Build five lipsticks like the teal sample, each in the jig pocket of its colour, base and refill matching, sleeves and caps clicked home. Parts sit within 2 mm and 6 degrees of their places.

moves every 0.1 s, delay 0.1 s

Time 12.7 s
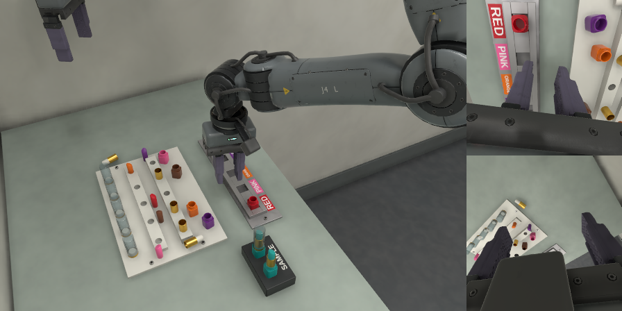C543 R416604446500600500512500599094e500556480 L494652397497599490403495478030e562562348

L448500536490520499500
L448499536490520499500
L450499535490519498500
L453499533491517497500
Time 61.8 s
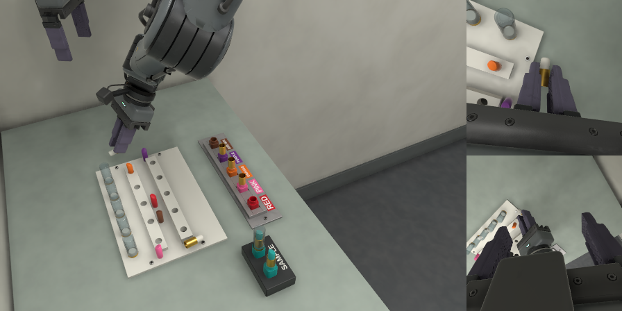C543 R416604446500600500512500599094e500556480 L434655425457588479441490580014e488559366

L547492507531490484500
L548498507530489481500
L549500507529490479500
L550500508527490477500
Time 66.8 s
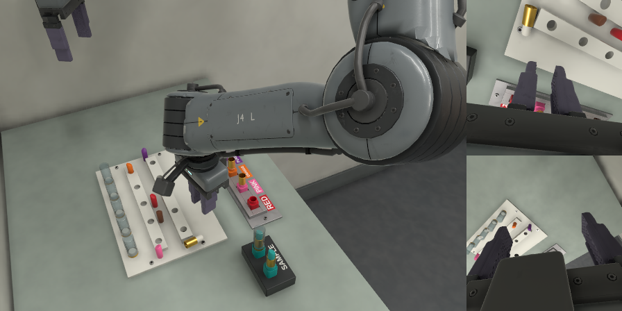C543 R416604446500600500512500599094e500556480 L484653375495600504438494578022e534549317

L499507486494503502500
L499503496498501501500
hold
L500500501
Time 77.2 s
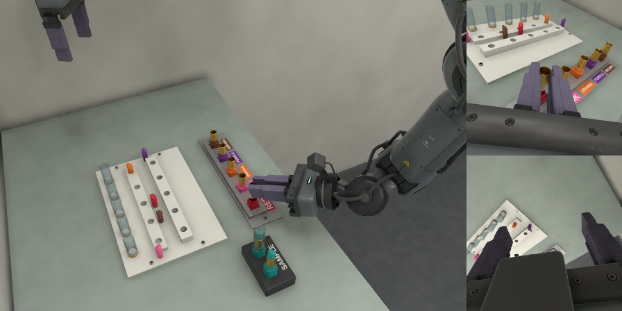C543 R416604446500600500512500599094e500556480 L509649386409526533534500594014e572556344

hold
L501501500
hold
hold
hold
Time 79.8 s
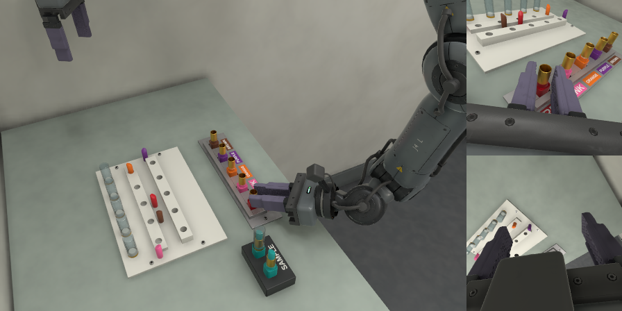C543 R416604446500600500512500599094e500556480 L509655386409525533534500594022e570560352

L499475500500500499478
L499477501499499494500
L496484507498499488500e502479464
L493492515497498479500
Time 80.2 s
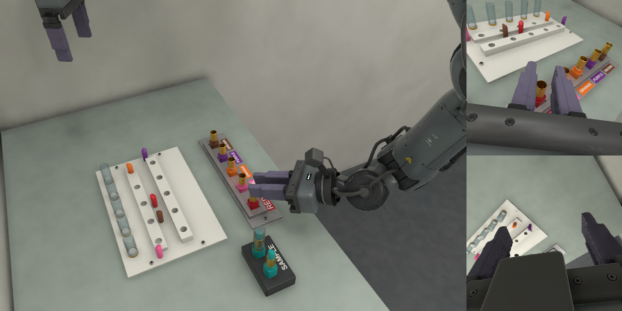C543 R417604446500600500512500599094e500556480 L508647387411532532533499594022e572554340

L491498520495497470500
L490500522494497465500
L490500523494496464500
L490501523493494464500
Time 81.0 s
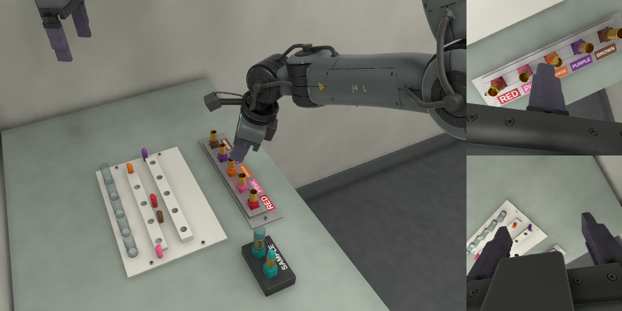C543 R416604446500600500512500599094e500556480 L500647406477597509514494599000e562554333

L496511511494496482500
L499510505497498490500
L500510501
L500510499
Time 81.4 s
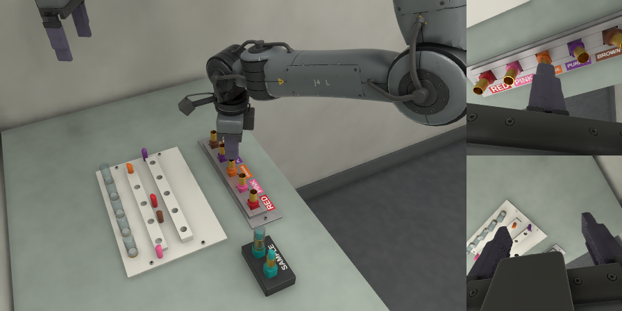C543 R416604446500600500512500599094e500556480 L498651410500600500509500600000e560564351

L500509500
L500509500
L500512500
L500513500
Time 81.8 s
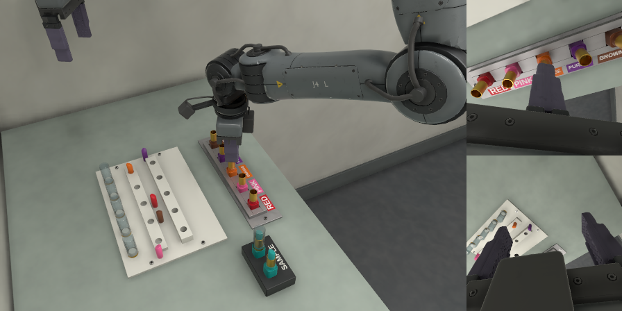C543 R416604446500600500512500599094e500556480 L498653410500600500509500600000e560564353

L500513500
L500510500
L500505500
L500500500
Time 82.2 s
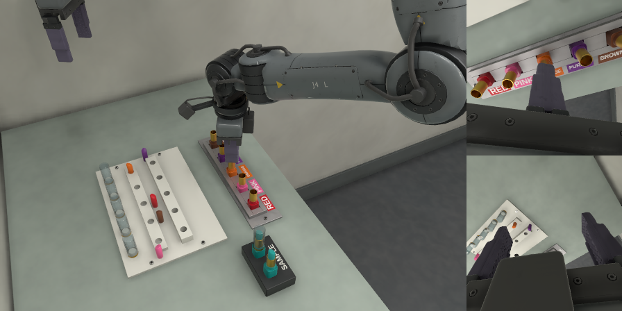C543 R417604446500600500512500599094e500556480 L498653410500600500509500600000e560564353

L500496500
L500495500
hold
hold
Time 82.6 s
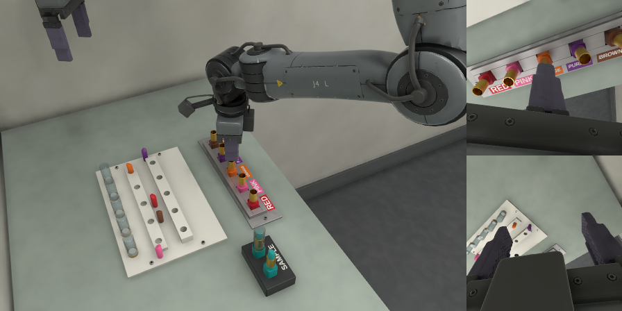C543 R416604446500600500512500599094e500556480 L498651410500600500509500600000e560564352

L492497496500500500522
L483495491
L469496484
L457499477
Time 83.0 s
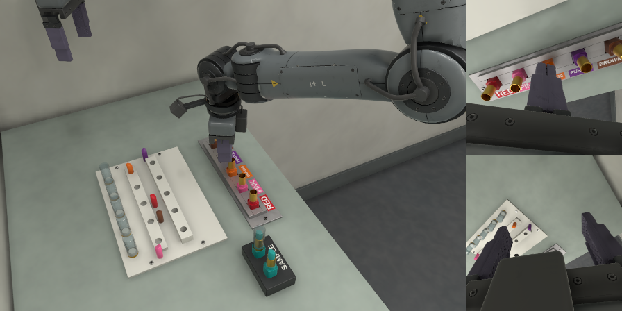C543 R416604446500600500512500599094e500556480 L493650407500600500509500600007e560564353

L450500473e482511522
L449500472e474511520
L449500471e468510517
L454501475e465508511
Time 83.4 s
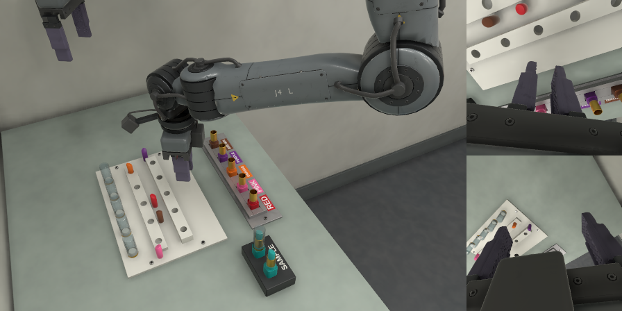C543 R416604446500600500512500599094e500556480 L471650395500600500509500600022e553569363

L465503481
L478505488
L491505495
L498502498
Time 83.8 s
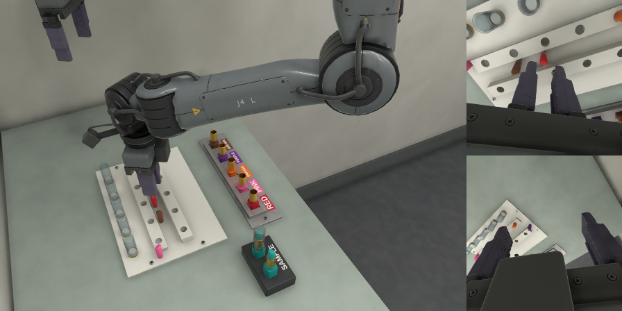C543 R416604446500600500512500599094e500556480 L458652388500600500509500600022e541571367

hold
hold
L500508500
L500517500
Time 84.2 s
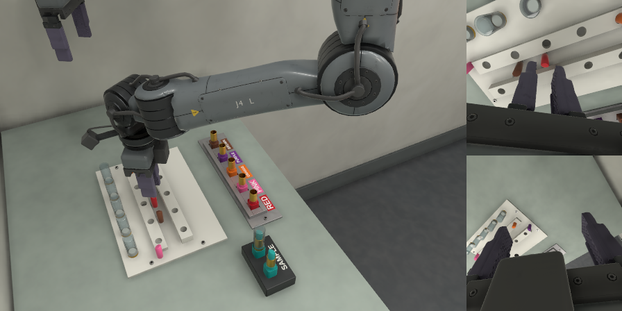C543 R416604446500600500512500599094e500556480 L458652388500600500509500600022e540571367

L500518500
L500514500500500500488
L500509500
L500504500
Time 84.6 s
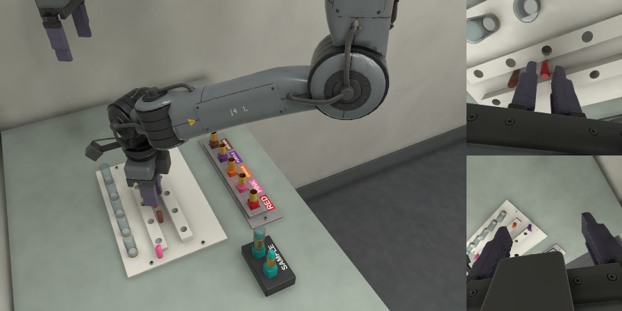C543 R416604446500600500512500599094e500556480 L458659388500600500509500600022e537571364

hold
hold
hold
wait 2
L502487500500499500500
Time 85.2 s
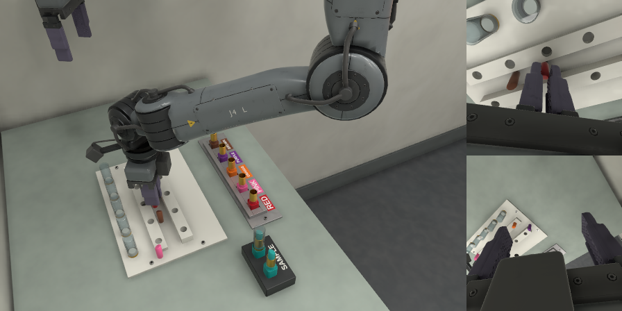C543 R416604446500600500512500599094e500556480 L458660388500600500509500600011e537571364

L507473500500497500500
L520466500500493500500
L535467500500488500500
L548479499500484500500
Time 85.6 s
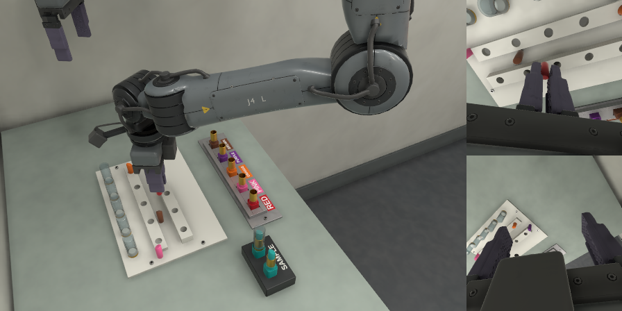C543 R416604446500600500512500599094e500556480 L463648388499600500501500600011e545571366

L556493499500481500500e554483491
L559500498500479499500
L560501499500479499500
L557500499500480500500
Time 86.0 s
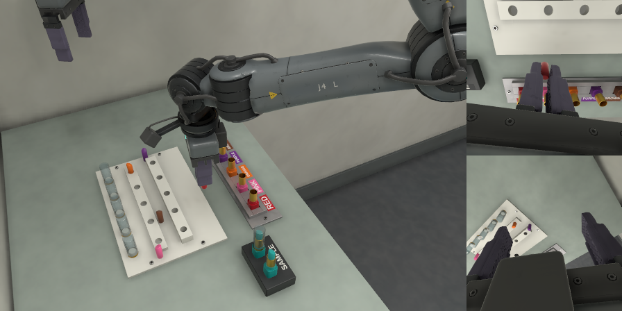C543 R417604446500600500512500599094e500556480 L488644387500600501472499596011e568564363

L552501498500482500500e535472476
L539504499500487500500e523479485
L524505500500492500500e513487492
L510503500500496500500e505495496
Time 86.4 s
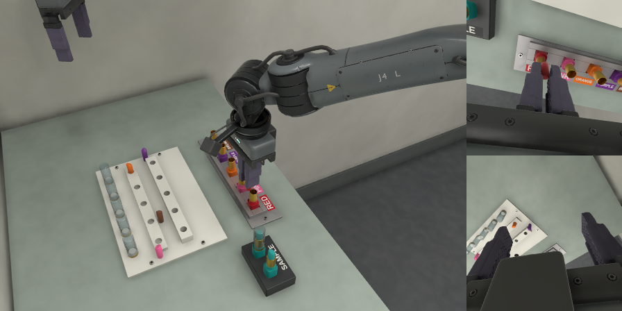C543 R417604446500600500512500599094e500556480 L508645386499600500450499587011e583552353

L503501500e501499499
Le500500501
hold
L500501500
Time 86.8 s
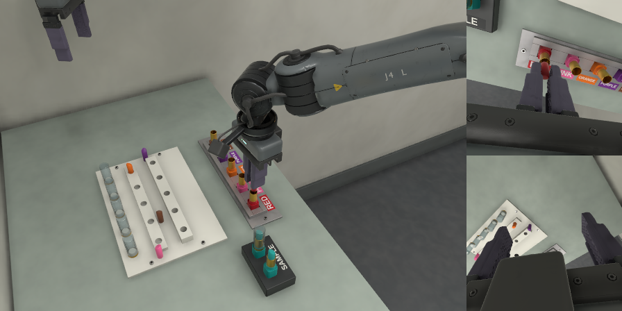C543 R416604446500600500512500599094e500556480 L510646386500600500448499586011e584551353

L500502500500499500500
L500504500500498500500
L500508500
L500511500
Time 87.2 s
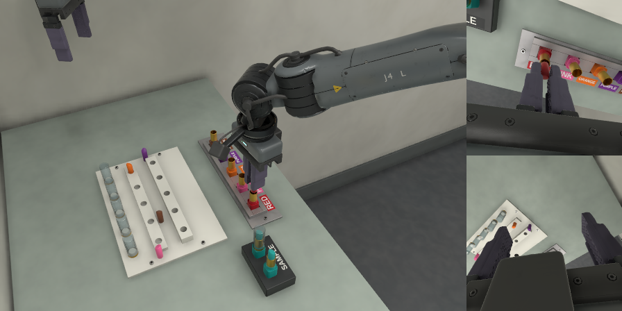C543 R416604446500600500512500599094e500556480 L510647386500600500447499585011e584551353

L500511500
L500509500
hold
L500501500
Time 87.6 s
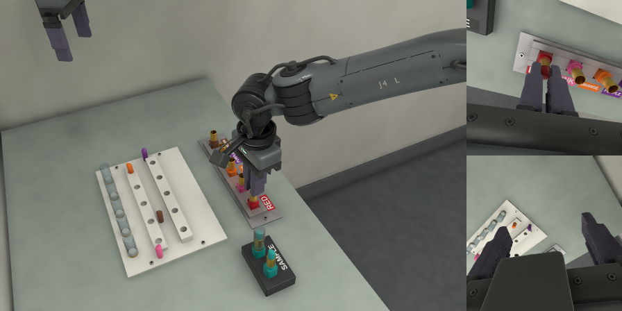C543 R416604446500600500512500599094e500556480 L510652386500600500447499585011e582553353

hold
hold
L500500500500500500511
hold
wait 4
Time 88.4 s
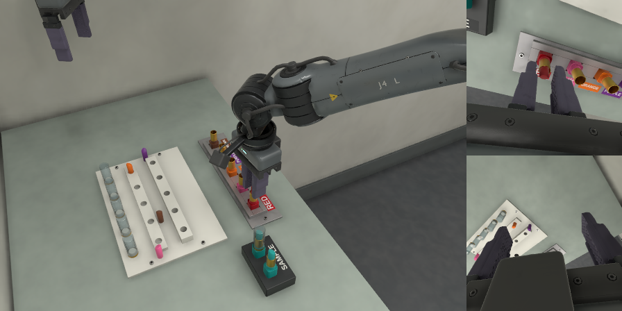C543 R416604446500600500512500599094e500556480 L510652386500600500447499585022e582553353

hold
hold
hold
hold
L498489499500499500500
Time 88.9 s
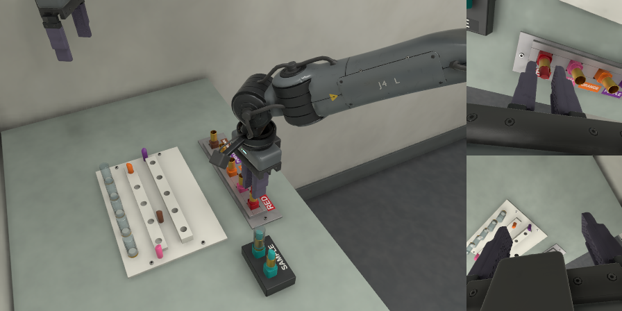C543 R416604446500600500512500599094e500556480 L510652386500600500447499585022e582553353

L494478497500498500500e508496506
L483481489500493500500e505502521
L471490481500487500500e497512537
L458496473500483500500e483521547
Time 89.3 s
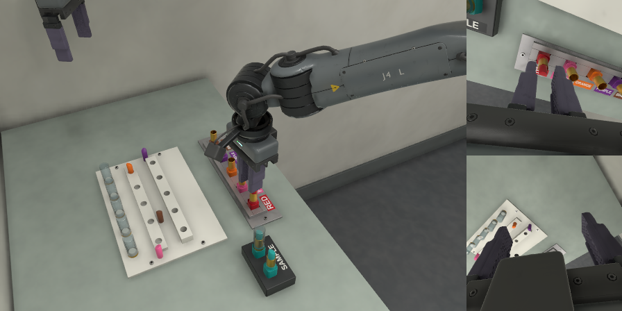C543 R417604446500600500512500599094e500556480 L506645384500600500442499582022e584552358

L452499469500480500500e469525546
L449502467500479500500e459526536
L450505467499479500500e452524521
L451510467499479500500e450521507
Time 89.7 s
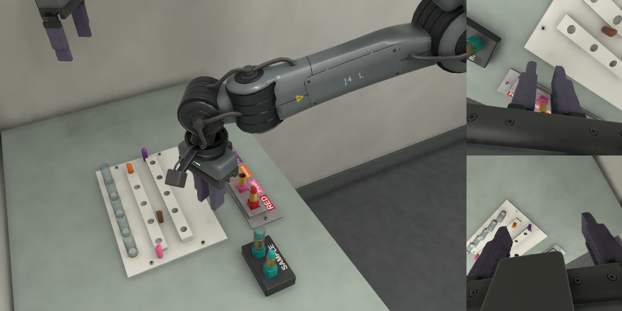C543 R416604446500600500512500599094e500556480 L486645371499600501421499562022e572563378

L454515469499481500500
L466515476499486501500
L479510485499491501500
L491506494500496500500
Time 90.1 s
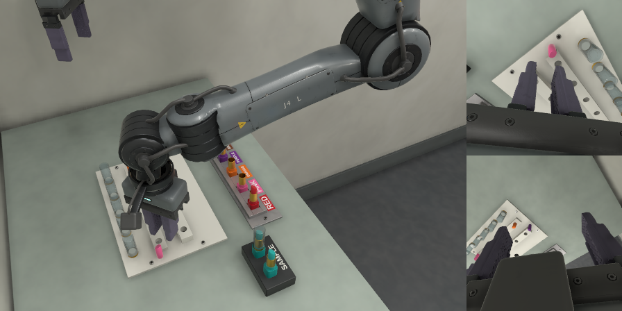C543 R416604446500600500512500599094e500556480 L466650359499600500407499538022e552570379

hold
L500500500
hold
L501501500499499500500
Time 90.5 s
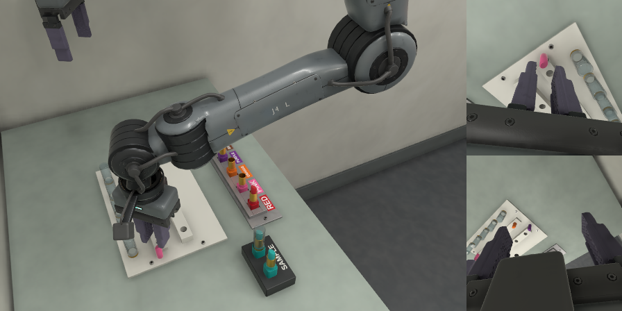C543 R416604446500600500512500599094e500556480 L464652357499600500406499534022e548571379

L500509500500496500500
L500516500500493500500
L500517500500488500500
L500514500500484500488
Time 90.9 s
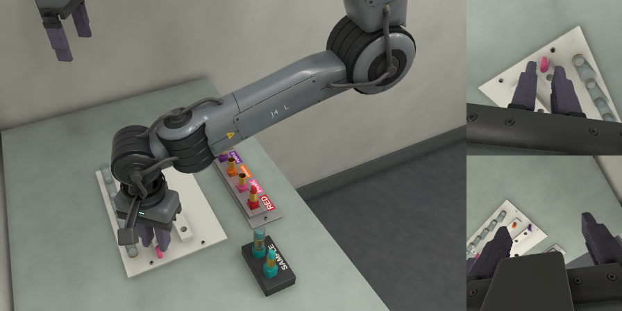C543 R416604446500600500512500599094e500556480 L464655357499600500404499529022e548571378

L500509500500486500500
L500504500500491500500
L500502500
L500501501500499500500
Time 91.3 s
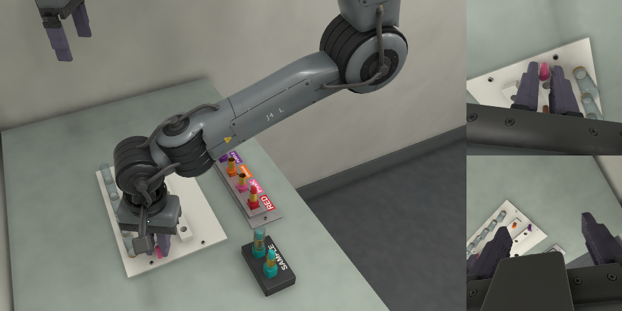C543 R416604446500600500512500599094e500556480 L464660357499600500400499510011e546571380

L500501501500500500497
hold
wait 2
L503487503500505500500
L507473507500512500500
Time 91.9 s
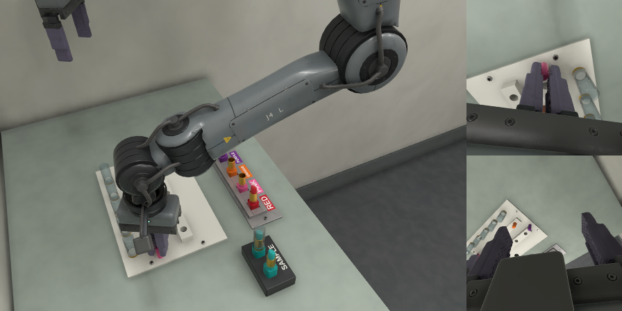C543 R416604446500600500512500599094e500556480 L464660357499600500400499509011e546571380

L513466513500522500500
L518466518500530500500
L520478521500535500500
L521492522500536499500
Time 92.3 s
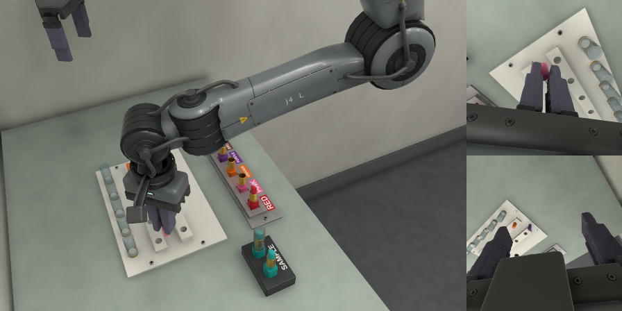C543 R416604446500600500512500599094e500556480 L469646363499600500408499538011e556569379

L521499522500537499500e521493490
L520500521500537500500
L521500522501537500500
L521500521501536500500
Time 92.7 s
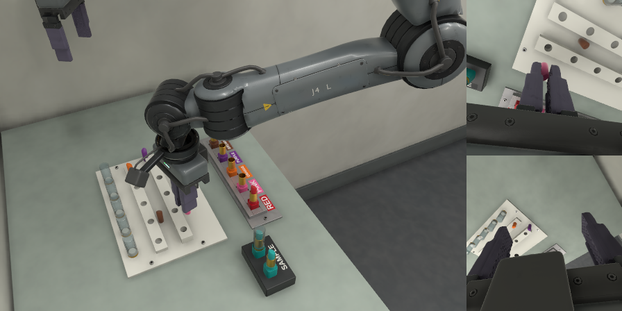C543 R416604446500600500512500599094e500556480 L479644372500600499442500582011e566566373

L520500522500536500500
L520501522500537500500
L521501522500536500500e502492469
L521500522501536500500e498492469
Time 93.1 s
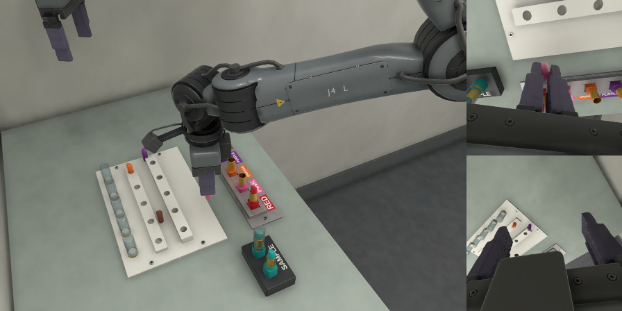C543 R416604446500600500512500599094e500556480 L488644382499600500496500600011e570562359

L521500522501536499500e490493465
L519500521500536500500e479494460
L518500522500535500500e472495462
L518501520501532500500e467497468
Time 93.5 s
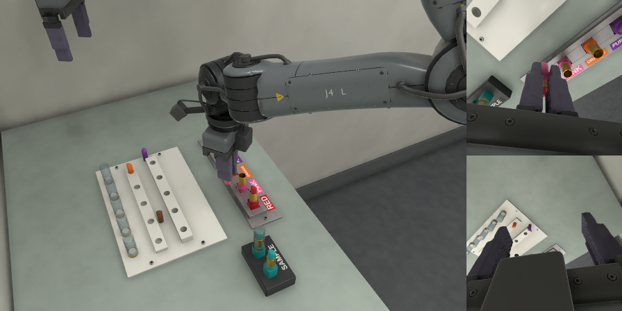C543 R416604446500600500512500599094e500556480 L497644391499600500549500587011e565559343

L514503514501524500500e472498478
L508505508500515500500e481499489
L504504505500507499500e491500497
Le498501501
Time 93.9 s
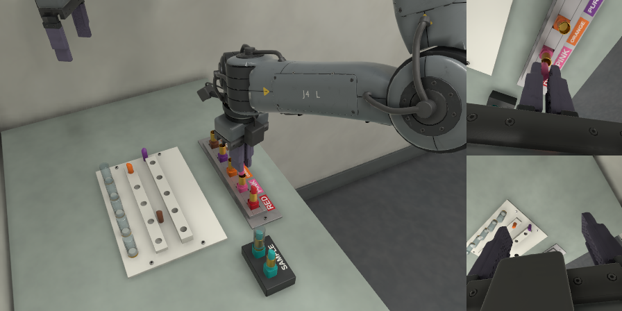C543 R416604446500600500512500599094e500556480 L504645398499600500578500562011e553557332

hold
hold
L500502500
L500504499501500500500
